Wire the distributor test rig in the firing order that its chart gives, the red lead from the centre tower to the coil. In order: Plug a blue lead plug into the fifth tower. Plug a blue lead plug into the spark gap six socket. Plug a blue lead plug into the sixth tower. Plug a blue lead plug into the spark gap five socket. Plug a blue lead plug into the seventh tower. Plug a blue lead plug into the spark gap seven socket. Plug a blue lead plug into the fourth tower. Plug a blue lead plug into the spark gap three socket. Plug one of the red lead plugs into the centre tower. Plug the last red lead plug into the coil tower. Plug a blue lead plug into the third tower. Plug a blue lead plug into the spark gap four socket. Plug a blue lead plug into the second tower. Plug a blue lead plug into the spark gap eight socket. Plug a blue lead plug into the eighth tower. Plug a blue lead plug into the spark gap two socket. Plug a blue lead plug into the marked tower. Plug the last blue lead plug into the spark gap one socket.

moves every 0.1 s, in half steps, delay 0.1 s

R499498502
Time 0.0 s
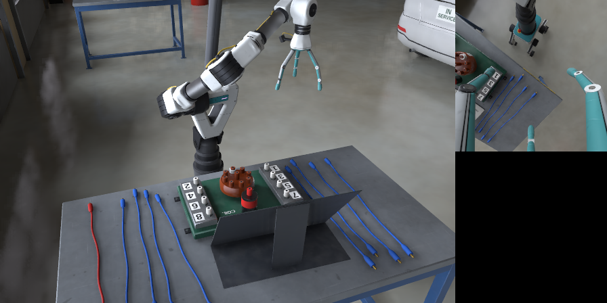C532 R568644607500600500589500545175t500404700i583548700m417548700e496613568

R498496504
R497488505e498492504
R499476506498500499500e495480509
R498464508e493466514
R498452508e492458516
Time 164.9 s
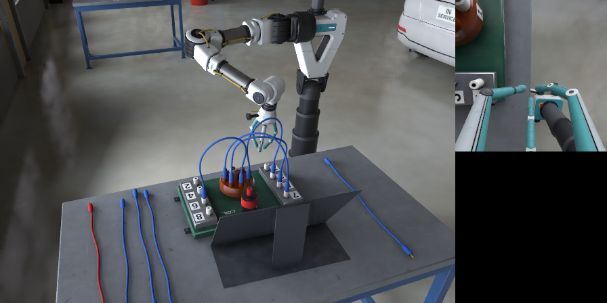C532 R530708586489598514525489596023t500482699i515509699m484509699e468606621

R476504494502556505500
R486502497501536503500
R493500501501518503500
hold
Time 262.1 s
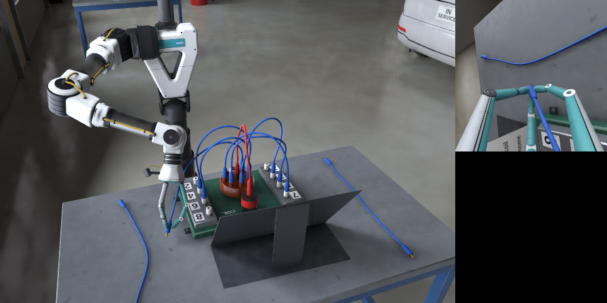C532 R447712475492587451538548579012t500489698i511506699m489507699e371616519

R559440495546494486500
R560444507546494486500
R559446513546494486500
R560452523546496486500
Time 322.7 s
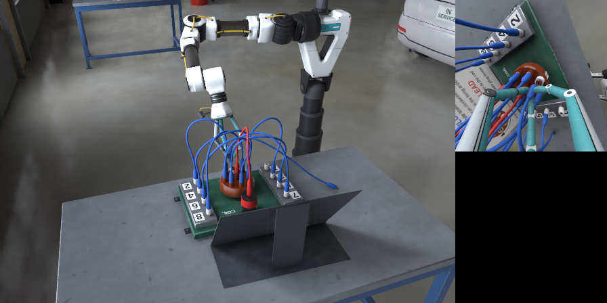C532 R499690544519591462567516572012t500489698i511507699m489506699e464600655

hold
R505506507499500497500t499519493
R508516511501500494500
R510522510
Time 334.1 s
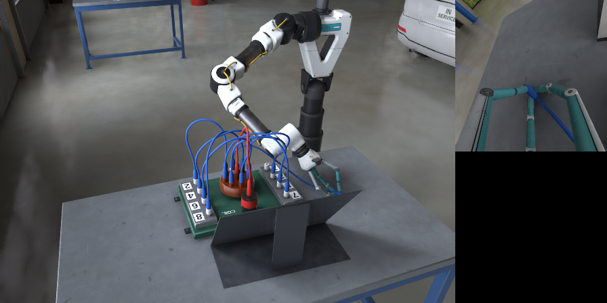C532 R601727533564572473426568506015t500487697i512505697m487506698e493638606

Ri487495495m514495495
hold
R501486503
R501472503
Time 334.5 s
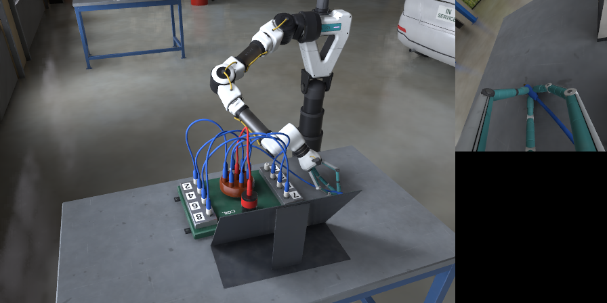C532 R601727533564572473426568506013t500488697i512504697m487505697e493638606

R501452503i487496496e488470498
R503442504
R503454504i486497496
R503472504
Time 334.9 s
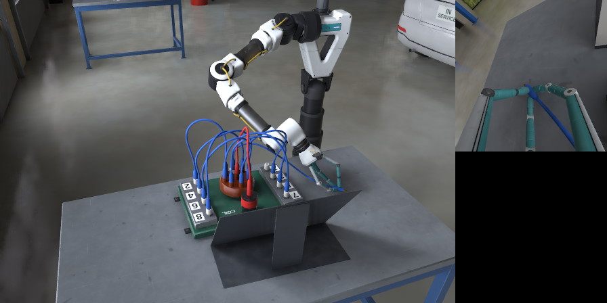C532 R601720533564572473427568506013t500488697i512504697m487505697e492634605

hold
hold
hold
hold
R500490509497498505500i486497495
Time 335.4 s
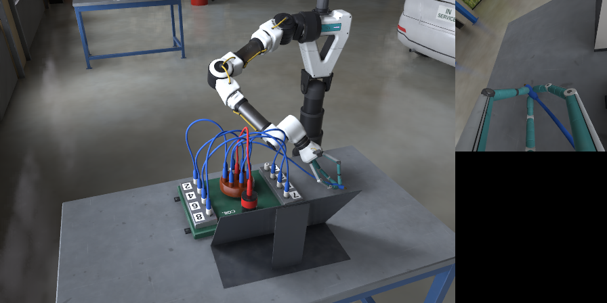C532 R601718533564572473426567506012t500489697i512504697m487505697e491632605

R494482515496496512500m514496495
R488468527491492522500
R479460536489490530500
R472452544485486537500
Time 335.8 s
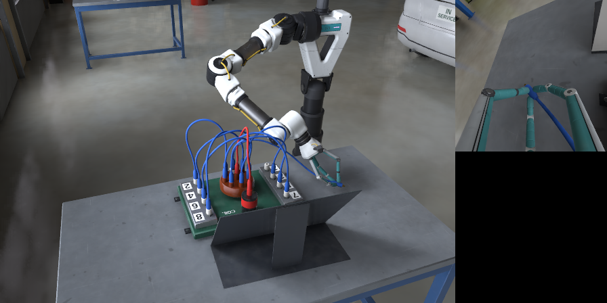C532 R599716535559576472422562502012t500489697i512504697m487505697e490629605

R466450548485486542500
R460450545486484544500
R457452543487484545500
R450456539487484545500
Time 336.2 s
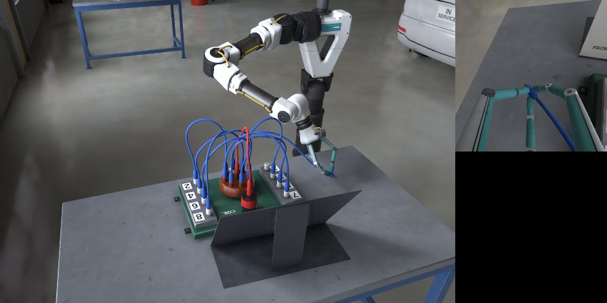C532 R592709542544584469410543490012t500489697i512504697m487505697e487620605

R447458535489484546500i485498495m515496495
R444462534489484546500
R443464531491482547500
R439468529491482547500
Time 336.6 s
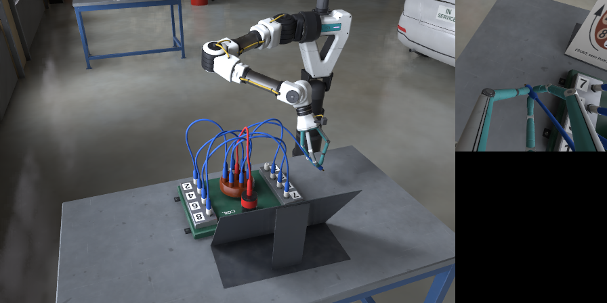C532 R582703547524591466404518479012t500489697i512504697m487505698e486615606

R439470529494482546500
R438472528495482547500e496474498
R439472526496482546500m515497495
R438472524498482546500
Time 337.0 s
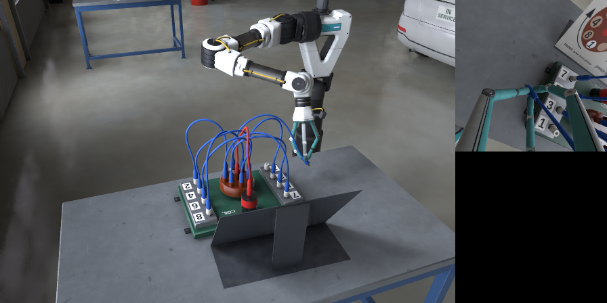C532 R569698552502593464406489468012t500489697i512504697m487505698e486610605

R438474524498482546500
R435476524500482547500
R435478524500484547500
R435478524502484548500
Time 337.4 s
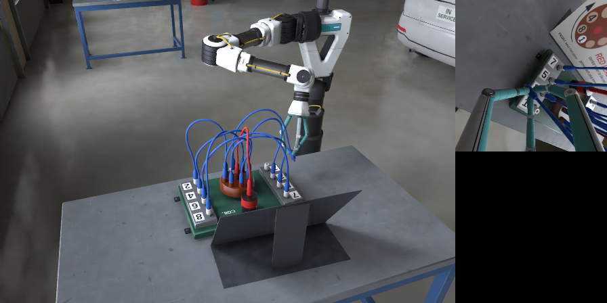C532 R558695555484591462414468459012t500489696i512504697m487506698e486608605

R436478523502484547500
R439480522503484545500
R441486518504486540500i484498495
R450500510503490533500
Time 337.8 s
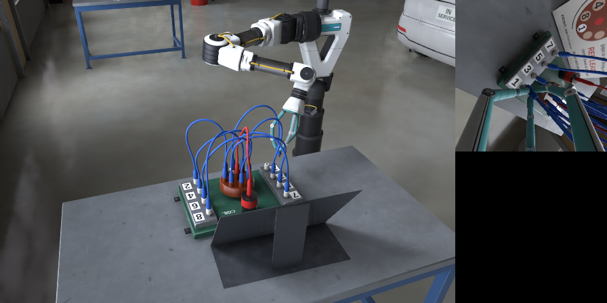C532 R546691558465585461429449452012t500489696i512504697m487506698e487607603

R458514503503494524500
R472522497
R482520495
R492512498
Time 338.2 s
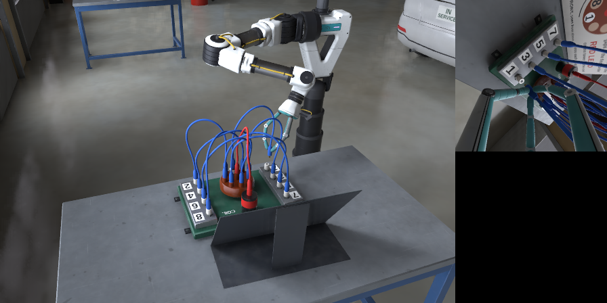C532 R538694558456581461438441448012t500489696i512505697m487506698e488608603

Rm516497495
Rt500502499i484499495
hold
Rm516496495
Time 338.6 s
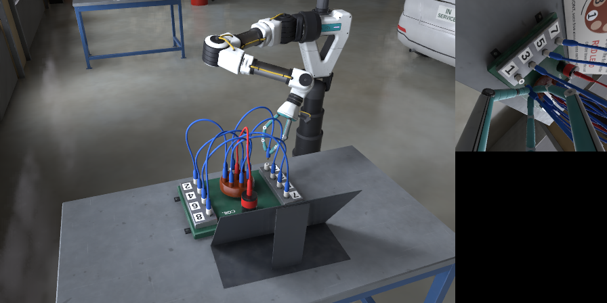C532 R538695558456580461438441448012t500490696i512505698m487506698e488608603

hold
R503502504
R504508502501500498500
R504516502504500497500
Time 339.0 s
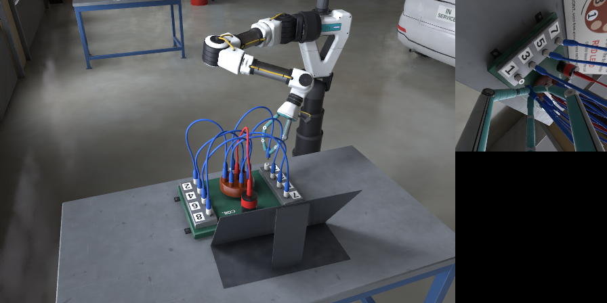C532 R538695558456581461438441448012t500490696i511505698m487506698e488608603

R504518502m517496494
R501518503504500497500t500501500e497502505
R499516502e494498506
R495512502i483498494
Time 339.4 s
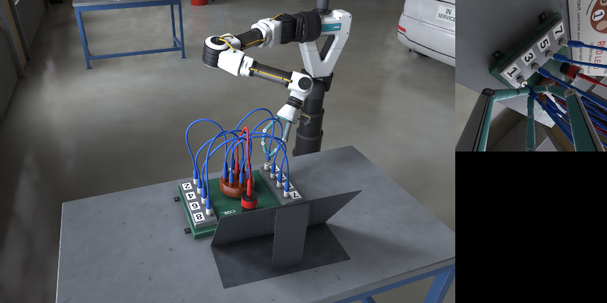C532 R538699558457582462438443447012t500490696i511505698m487506698e488609603

R491512500
R493510501
R495512502
R499508502
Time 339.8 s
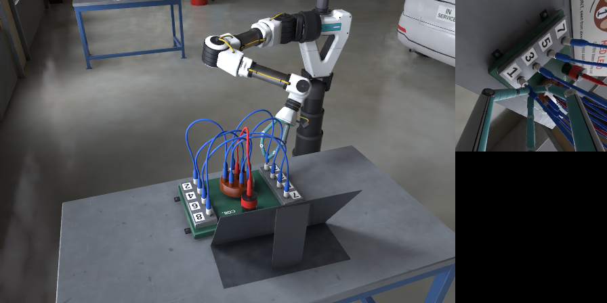C532 R537701557457582462437443447012t500490696i511505697m487506698e487609604

R501506503
hold
Ri483498494
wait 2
R504508505497500505500t500508497i474493489m526490489
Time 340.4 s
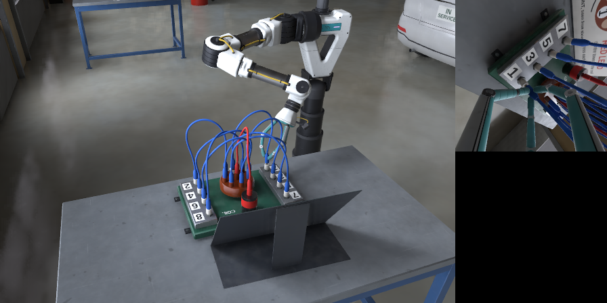C532 R536701557457582462437443447012t500490696i511506697m487507698e487609604

R507512504494500508500t500516493i465488483m535485482
R507512504i464487483m536484482
R504508502497500505500t500510496i473490488m528488487
R501502503t500502500i490497497m509496497
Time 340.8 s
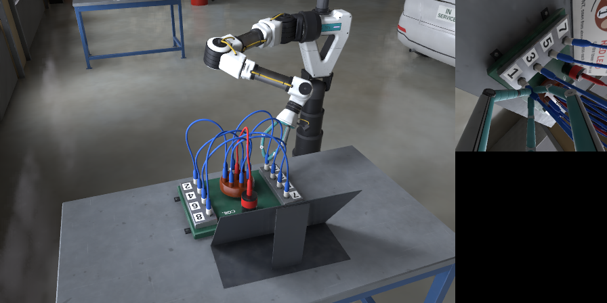C532 R537703558455580460439440448009t500494694i511506697m488507697e489610601

R499498502500500500500t500498501i500501500m499500500
R496494500509500491500t500498501i501501500m499500500
R493490496517500480500
R489488494524502472500
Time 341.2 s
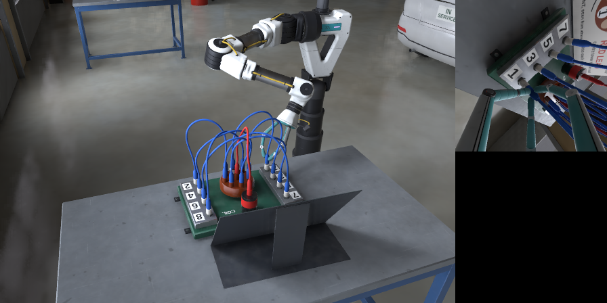C532 R537703558455580461439440448014t500492695i513507698m486508698e489610601

R489488494525502470500
R492490494518500478500i498500500m501500500
Rt500501499
R500496500
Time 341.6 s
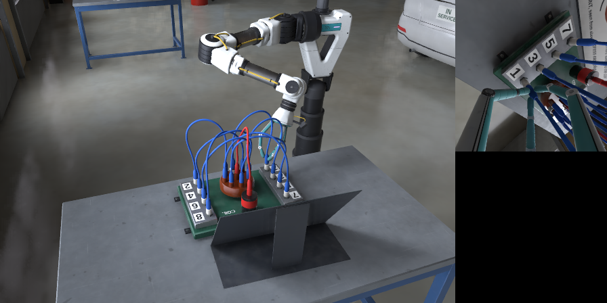C532 R536702557467590472431457442015t500490696i513506697m486507698e482608609

Rt500492504i503503502m500501502
Rt500491504m502500502
hold
Rm505498500
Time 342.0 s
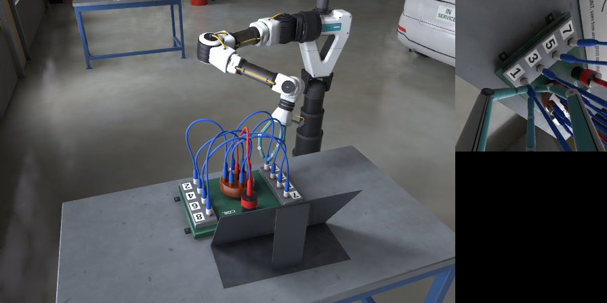C532 R536702557469591474431459441021t500483699i515508699m486508700e482608611

Rm505497500
Rm505497500
Rt500505498i494497498m506496497
Rt500517494i480489492m519489490
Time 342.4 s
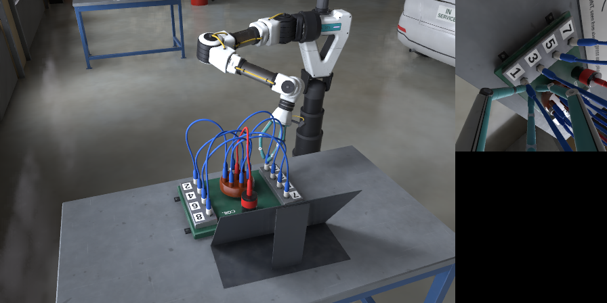C532 R536702557469591474431459441020t500481700i516509699m490506700e482608611

Rt500526490i468482485m531482482
Rt500519493i475486488m526485486
Rt500517494i478487489m525485487
Ri478487490
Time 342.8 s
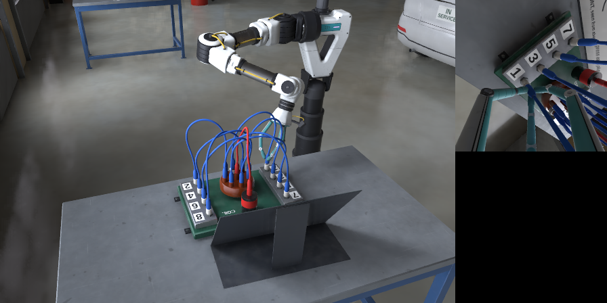C532 R536702557469591474431459441011t500486697i511507698m492505699e482608611

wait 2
R499498502498500490500
R495498502499500484500
R492498502499500484500t500518494i476486488m527485486
R495500502t500516495i477487490m525486488
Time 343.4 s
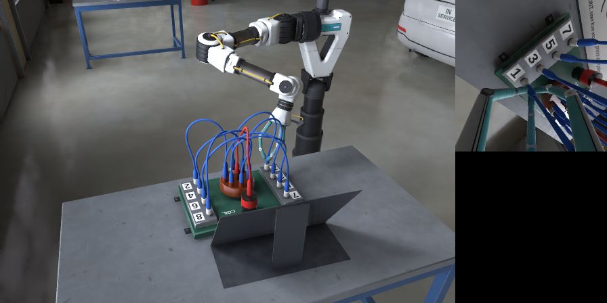C532 R536702557474593474428463441011t500486697i511506698m492505698e479607615

R499506502
R501512503t500518494i475487489m526485487
R503518504t500521492i471485486m529482484
R503524504t500523491i468482483m533480481
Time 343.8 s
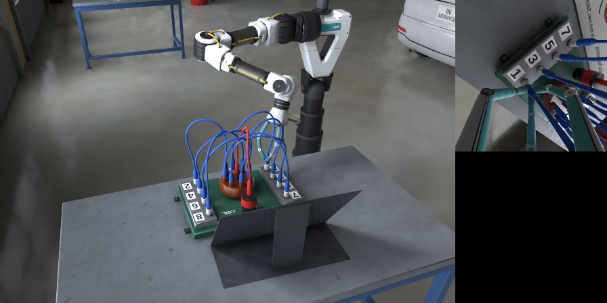C532 R535702557476593474428465441011t500486697i511507698m493505698e478607616

R501528503t500523491i466481482m534478480
R501530503i466480482
R499528502t500522491i468479482m534478480
hold
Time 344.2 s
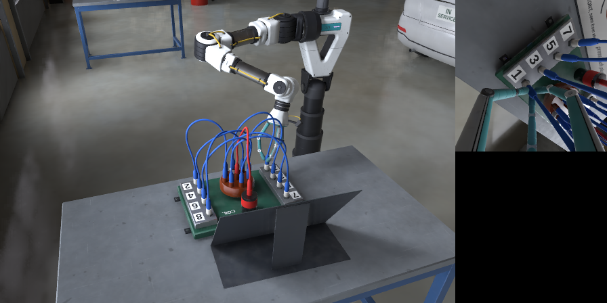C532 R536704557476593473428464441011t500489696i511508698m493507698e478608615

R499514502
R499504502
R498498499
R498492499
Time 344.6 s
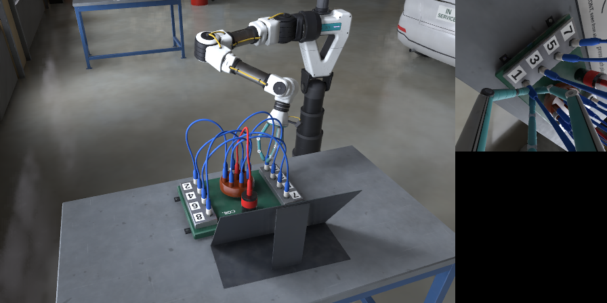C532 R535704557476593473428465441011t500489696i511508697m493507698e478608616

hold
Rt500524491i468481483m534479481
hold
hold
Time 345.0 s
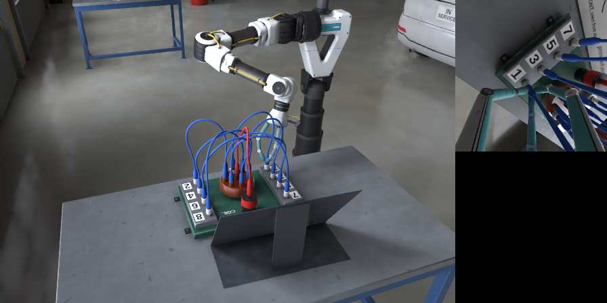C532 R535704557476594474427465441011t500487696i511507697m493506698e478608616

Rt500513495i483490493m518490492
R502500501t500500499i500500501m500500501
Rt500499500i501500500m499500500
R503498504t500499500i501501500m499501500
R507492508
R517482516
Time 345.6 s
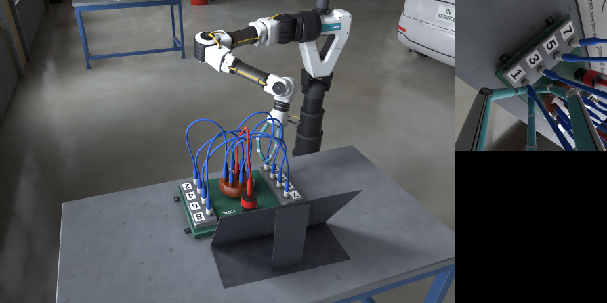C532 R535704557476594474428465441016t500485697i513508698m490507699e478608616

R532468528
R548456541t500498500i501500499m499500499
R563446556501500498500t500490501i507503499m489505499
R572442565504500497500t500482502i514507500m482509500e515486476
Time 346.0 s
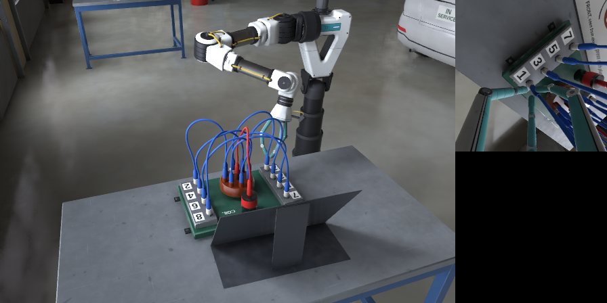C532 R540699561476593474428465441019t500483697i514509698m489508698e479607615

R578440571507500495500t500479502i517509501m480511501e520482470
R584438576508500493500t500484502i514508502m485508501
R586438582511500492500t500492501
R587438584511500492500
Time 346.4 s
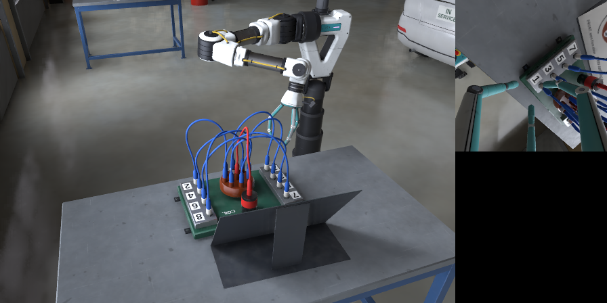C532 R555689575480595477426470439068t500459699i535520700m465520700e484604607

R587436584511500492500
R586438582511500492500
R584440581511500492500e550476449
R578444575509500491500e552474453
